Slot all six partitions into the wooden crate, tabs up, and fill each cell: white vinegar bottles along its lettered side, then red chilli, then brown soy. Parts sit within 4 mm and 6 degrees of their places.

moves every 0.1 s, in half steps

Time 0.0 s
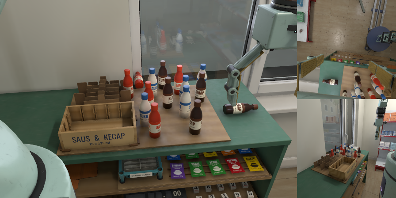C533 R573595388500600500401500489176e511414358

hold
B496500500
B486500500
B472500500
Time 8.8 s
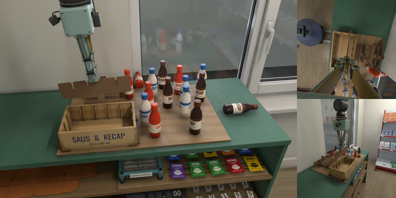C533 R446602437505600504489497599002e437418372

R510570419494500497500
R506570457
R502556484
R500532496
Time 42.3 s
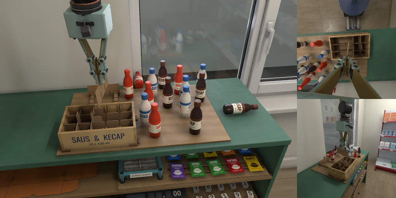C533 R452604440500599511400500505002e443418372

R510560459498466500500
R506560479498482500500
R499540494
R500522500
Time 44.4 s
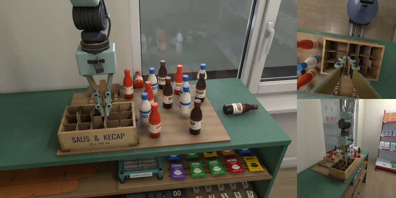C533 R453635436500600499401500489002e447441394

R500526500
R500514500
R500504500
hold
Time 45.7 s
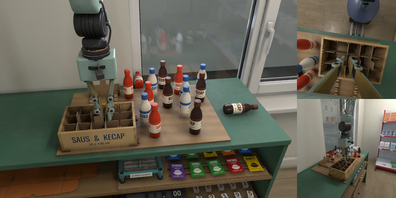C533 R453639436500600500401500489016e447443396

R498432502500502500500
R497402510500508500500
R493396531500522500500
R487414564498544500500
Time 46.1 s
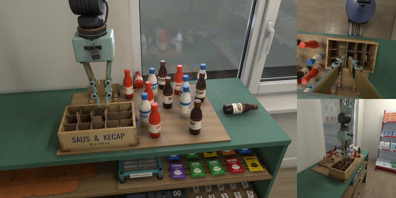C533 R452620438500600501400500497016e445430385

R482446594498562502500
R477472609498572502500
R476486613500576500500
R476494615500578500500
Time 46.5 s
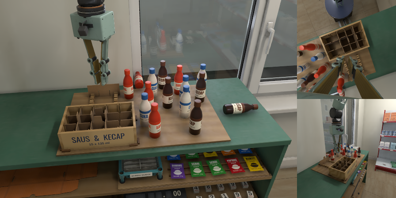C533 R448612459500600499411501545016e441434388

R476496615502578500500
R476500615504578500500
R474508615504578500500
R476522615506576499500
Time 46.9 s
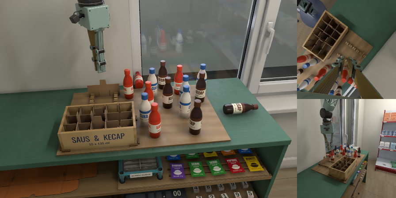C533 R443611483500600498449502586016e438446399

R479544605506568499500
R480570582506554501500
R488580556506536501500
R495570525506518501500
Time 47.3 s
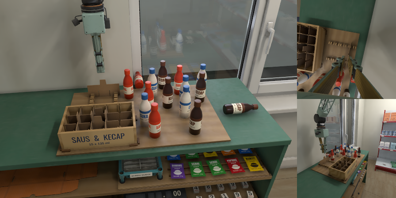C533 R440623500500600497487503599016e436464411

R499546506
R500524500
R500510500
hold
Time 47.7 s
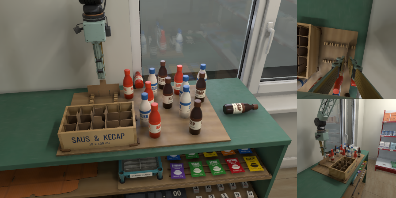C533 R440630501500600499490501599016e436467413

hold
R500502500
hold
hold
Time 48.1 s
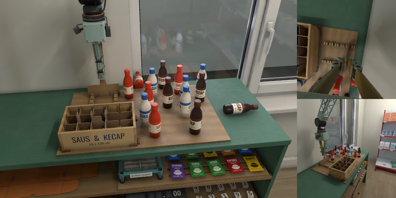C533 R440630501500600500490500599016e436467413

R500514500
R500528500
R500542502
R500542502
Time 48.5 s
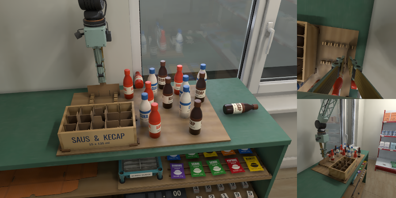C533 R440636501500600500490500599016e436470415

R500538500
R500530498502500500484
R500514500
R500504500
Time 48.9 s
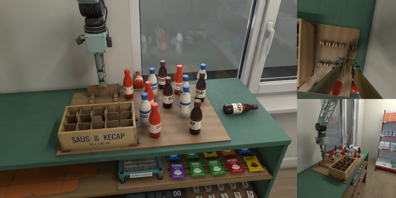C533 R440641501500600500490500599006e436474417

hold
hold
hold
R500496500
R500476500
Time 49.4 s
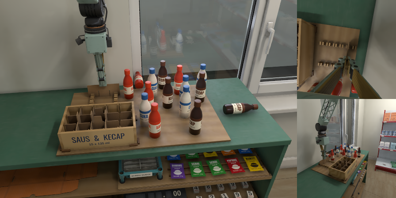C533 R440641501500600500490500599002e436473417

R500450500
R502414498500498498500
R503388492498494498500
R508372479498486498500
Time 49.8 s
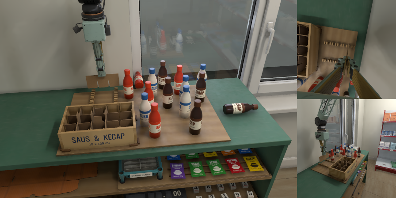C533 R440625500500600502488498599002e436462411

R514372464498476498500
R524384441496462498500
R532400422496448496500
R538430405498436496500
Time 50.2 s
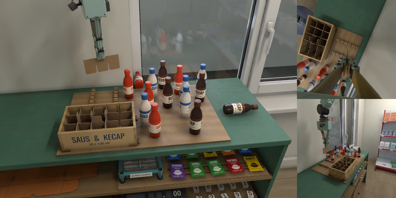C533 R445600489502600503462498592002e438441395

R541456395497428494500
R545480391497426494500
R545494391497426494500
R543508395498428496500
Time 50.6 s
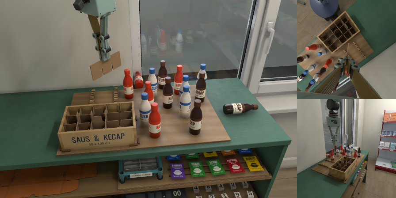C533 R453594467503600507420498560002e442425380

R540516399498432496500
R536524406500438496500
R535530412500442498500
R534542418500444498500
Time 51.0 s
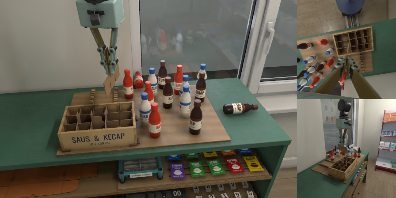C533 R461599447501599510401500517002e448419371

R529564431500452500500
R521578448498464500500
R511570471498480498500
R503548490
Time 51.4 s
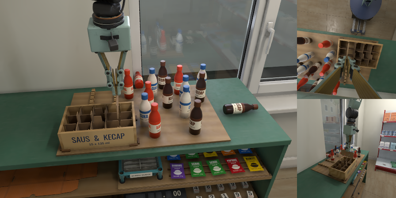C533 R466613436498599511401499490002e455423375

R500526498
hold
R500502500
hold
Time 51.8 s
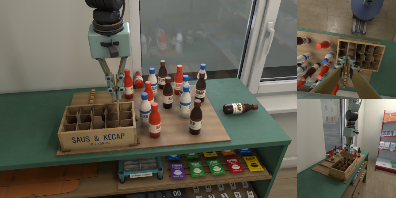C533 R466617436499599511401500489002e455426378

hold
hold
hold
R500510500
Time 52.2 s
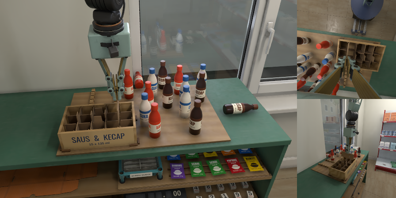C533 R466617436499599511401500490002e455426378

R502522498
R502526496
R501522494498500500500
R498516498492500501500
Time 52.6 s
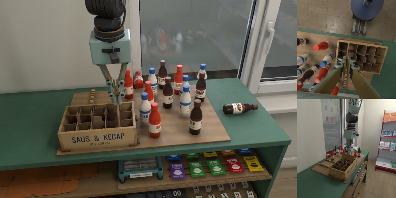C533 R466622435499600509401500490002e456429381

R499518506488500499500
R499526510486500497500
R499538508490500497500
R498548504
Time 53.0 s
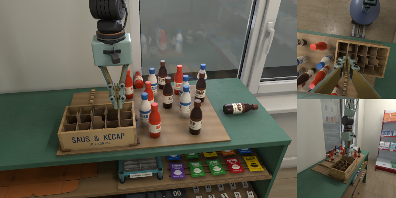C533 R466628437500600499401500489002e455435388

R500554502
R500552500
R500542500
R500526500
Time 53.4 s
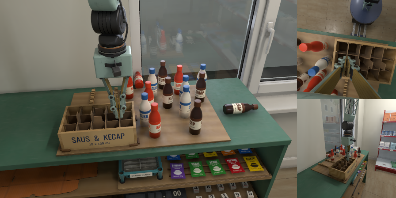C533 R466638437500600500401500489002e457443394

R500514500
hold
hold
hold
R500502500500500500510
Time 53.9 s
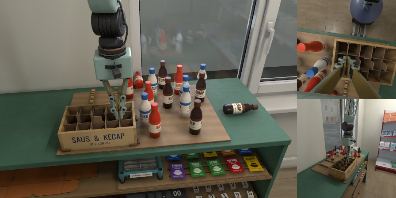C533 R466639437500600500401500489002e457444396

hold
hold
hold
hold
hold
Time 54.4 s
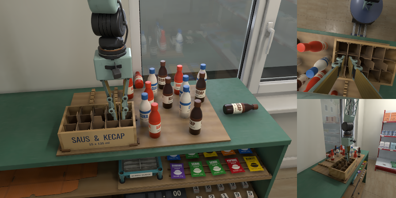C533 R466639437500600500401500490016e457445396

R500486500
R500464500
R508430503
R521398510
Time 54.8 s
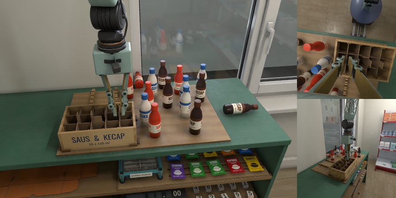C533 R466632437500600500401500489016e456439391

R546388519500500500526
R574398532
R593432541
R593468541
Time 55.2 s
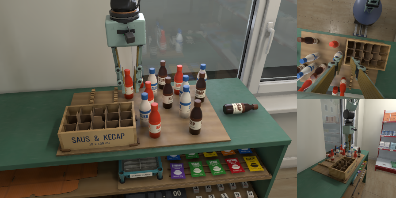C533 R480611443500600501401500489040e461428379

R570504533
R540530520
R515534506
R504522502
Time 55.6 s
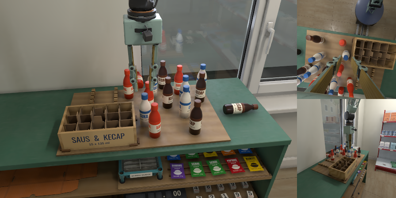C533 R489615447499600499401499489042e468434383

R502508500
hold
hold
R500500500500500500500
hold
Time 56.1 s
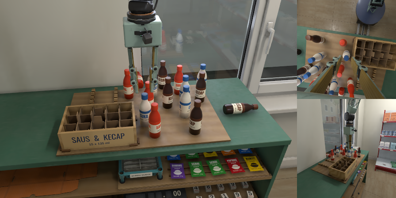C533 R490616447500600500401500489042e468434383

hold
hold
R500520500
R502538500
R502546500
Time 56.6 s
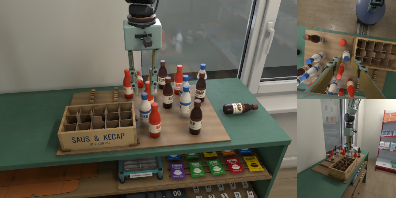C533 R490620447500600500401500489042e469437385

R500536500500500500460
R498520500502500500460
R500508500502500500460
hold
